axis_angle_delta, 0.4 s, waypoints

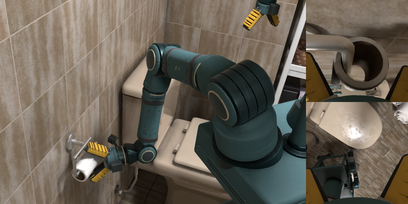R 562 -308 577, 0 0 -100, 0 -100 0, 87. L 428 414 248, 13 99 -9, -9 -7 -99, 87. Camera -467 669 1145, 72 -39 -57, -43 -90 7

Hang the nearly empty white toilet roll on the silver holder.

right position: 0.0 0.0 0.0
left position: -1.0 -6.0 0.5; gripper: 8.7
